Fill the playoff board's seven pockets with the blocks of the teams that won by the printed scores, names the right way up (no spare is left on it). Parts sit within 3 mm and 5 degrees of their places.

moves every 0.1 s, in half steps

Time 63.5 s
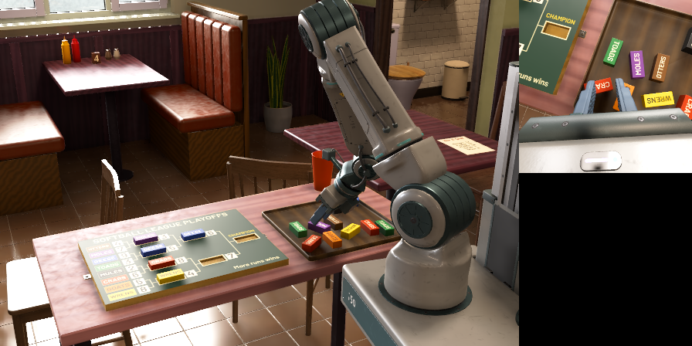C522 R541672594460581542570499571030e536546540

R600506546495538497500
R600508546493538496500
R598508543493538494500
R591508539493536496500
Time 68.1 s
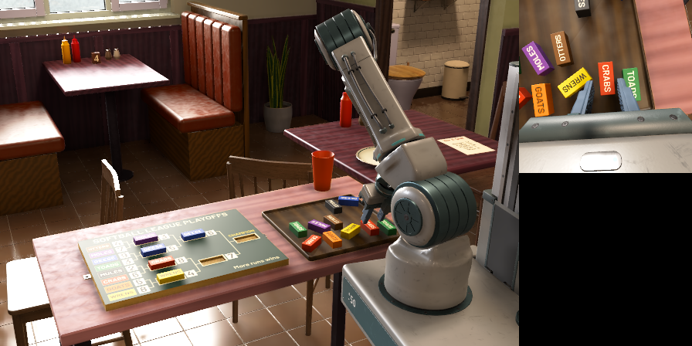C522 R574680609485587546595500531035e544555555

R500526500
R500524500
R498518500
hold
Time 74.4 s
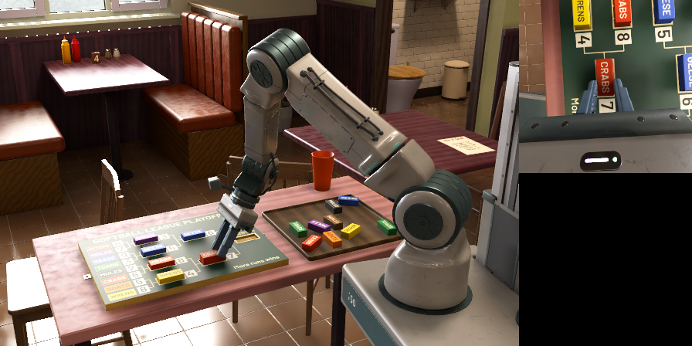C522 R477683571456587478455500589024e512560533

R500514500
R500510500
hold
hold
R500504500500500500512
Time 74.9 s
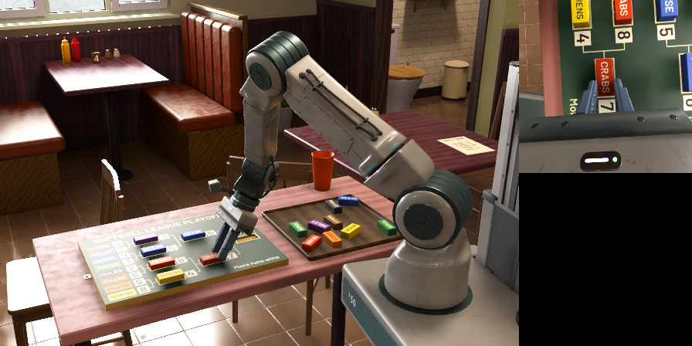C522 R477684571456587478455500589024e511561533

hold
hold
R500500500
hold
hold
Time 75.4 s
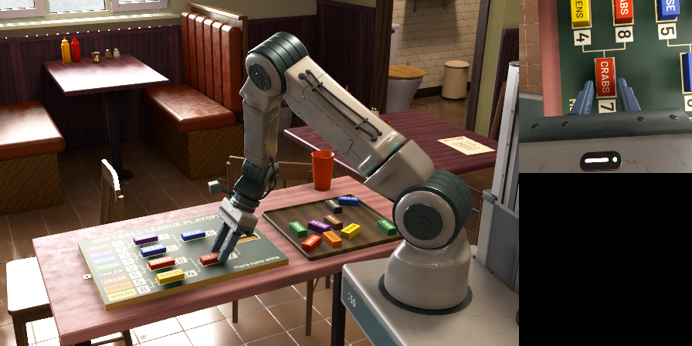C522 R477685571456587478455500589036e511562534

R500488500e499494489
R502474500
R512460503500496500500
R527454509500494498500
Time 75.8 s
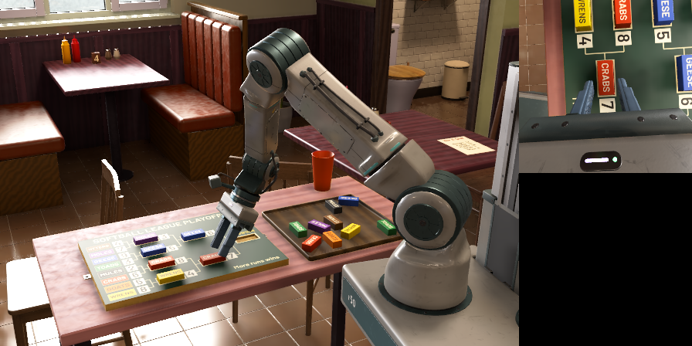C522 R478680571456587478454500589036e512559531

R555456520500488498500
R580464528500480498500
R598476535500476498500
R604486536500474498500
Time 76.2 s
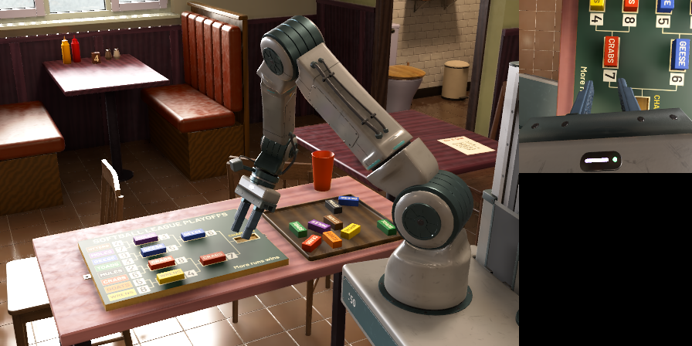C522 R493673577461588473444500583036e519554535

R606496537500472498500
R606502537500472498500
R606508537500472500500
R604510536500472500500e526524552
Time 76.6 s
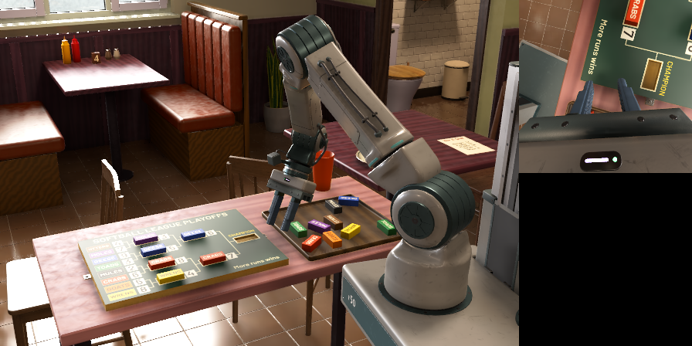C522 R515672584467588466428500570036e526556545

R597512532498474500500e523528549
R582512529498476500500
R559510521500482502500
R536506511500488502500
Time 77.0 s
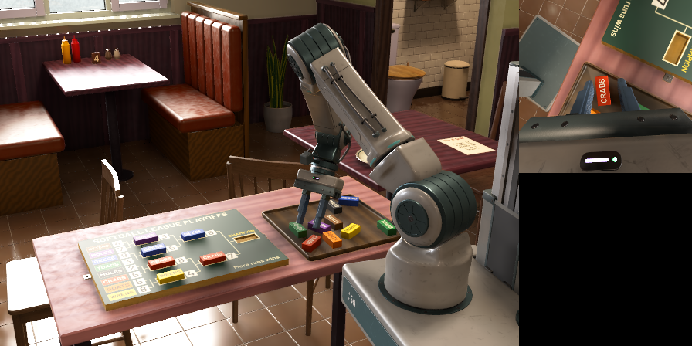C522 R532675590472587460418500557036e531561554

R516502504
hold
R500500500
hold
R500502500
R499512498
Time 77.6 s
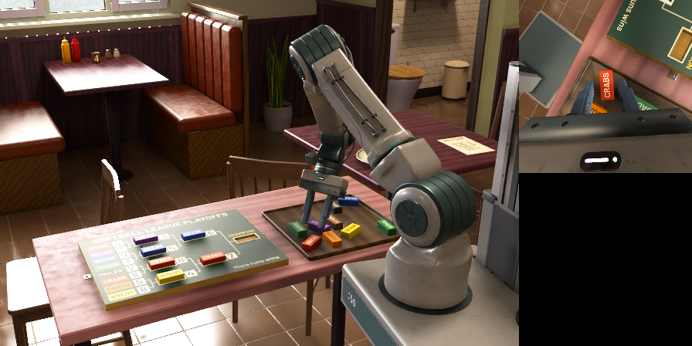C522 R534675591473587459416500555036e532562555

R499524496
R499536496
R499544496
R497538497
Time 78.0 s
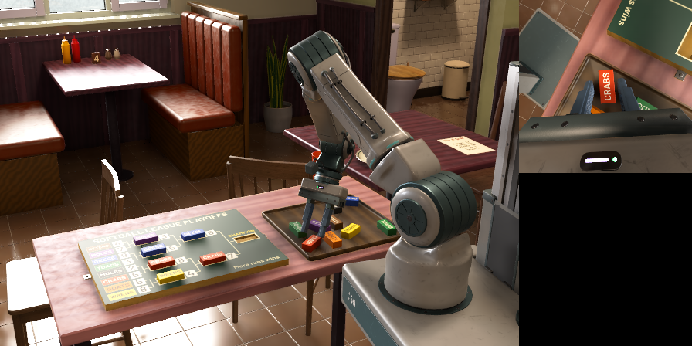C522 R534682590473587459416500555036e531566557

R498526500
R500512500
hold
hold
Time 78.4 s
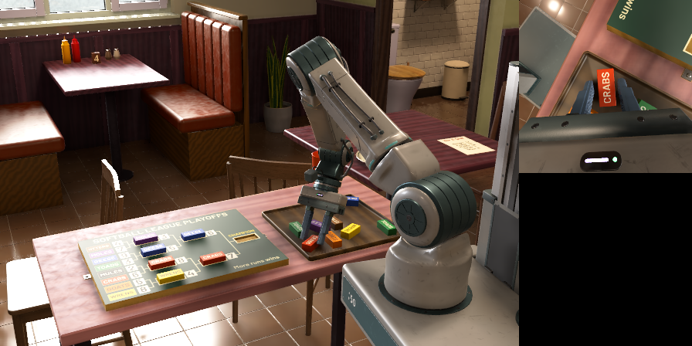C522 R534686590473587459416500555036e531568559

hold
R500500500500500500464
hold
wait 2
R500496500
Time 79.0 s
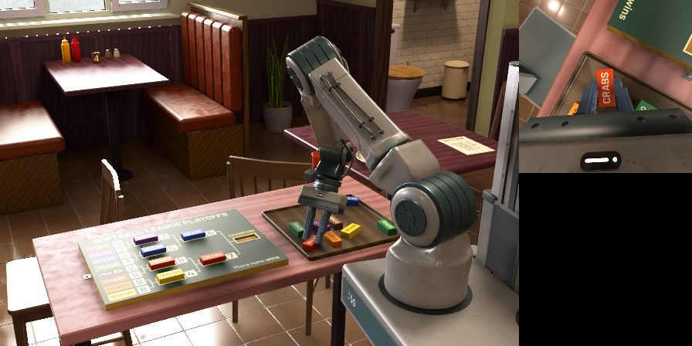C522 R534686590473587459416500555024e531568559

R500488500
R500482500
R500478500
R500476500
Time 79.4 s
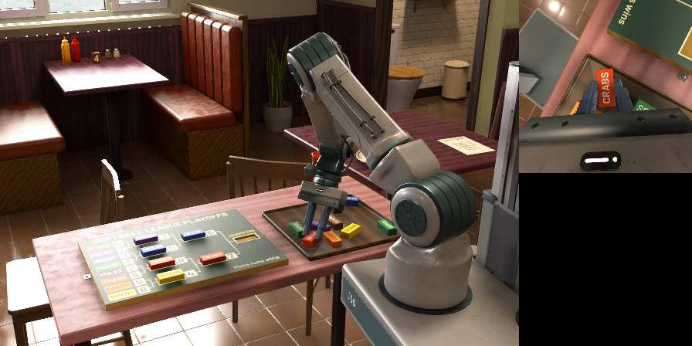C522 R534682590473587459416500555024e531566557

R500476500
R498478501503496503500
R491478502508490508500
R487480503515482514500
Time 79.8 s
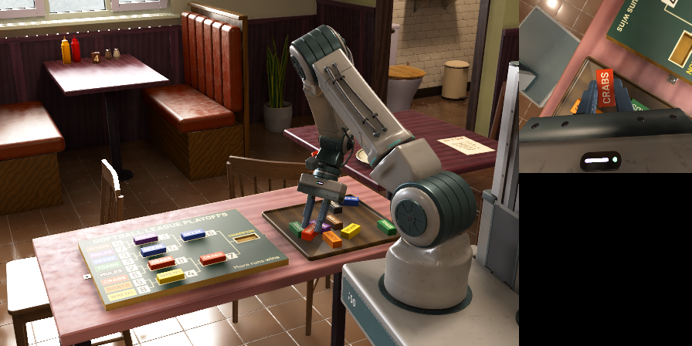C522 R533677590471588462414494550024e533562555

R483484502520478517500
R481486503522476518500
R479486503525474516500
R481490503526474513500
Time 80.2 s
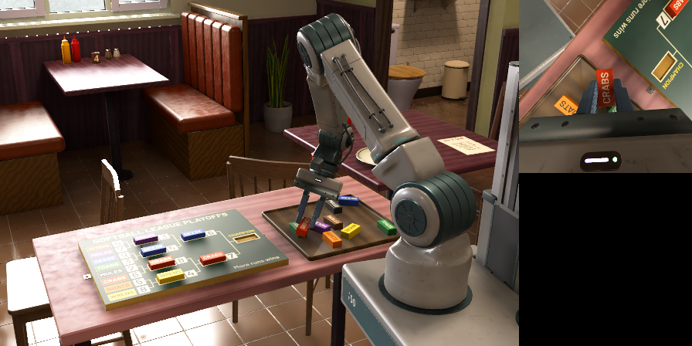C522 R529674591467590471408476531024e536556552

R478490505526474511500
R476492504527474509500
R476494504527474509500
R476494504527474507500e500482477
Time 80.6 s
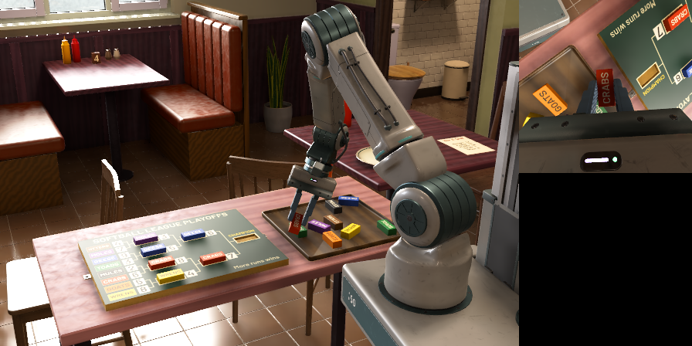C522 R524673592465592482406466508024e537551548

R478496505528474503500
R478496505529472501500
R481496503527472499500
R478496505528474497500
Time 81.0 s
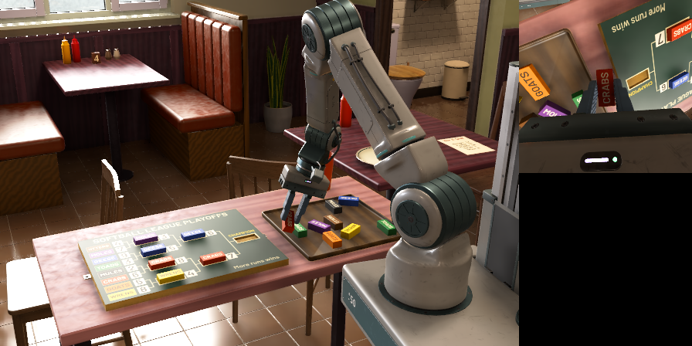C522 R520672593467594494407467482024e537547543

R476498504526474494500
R478498505527472492500
R480500505525472490500
R481500503523472489500
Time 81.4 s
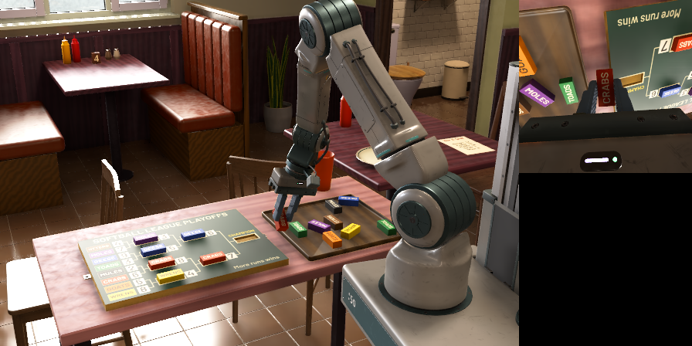C522 R515672594473596506412478458024e536545538

R479500503524472487500
R478500505522472485500
R479502503521472483500
R481502503519472482500
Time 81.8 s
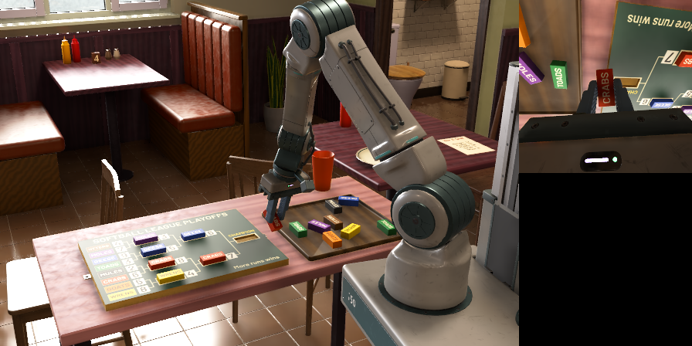C522 R511672595480597515420493440024e532544534

R481502503519472480500
R481502503517472480500
R481504503514472477500
R481504503512472476500
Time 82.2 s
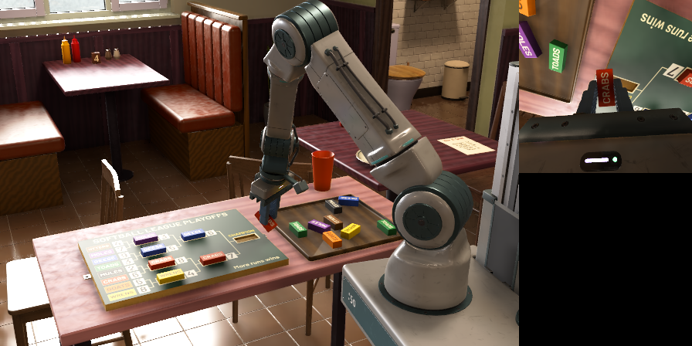C522 R507673596492597525437514424024e523546528

R481504501512472476500
R481504501510474476500
R483504502507474473500
R481504501505472472500
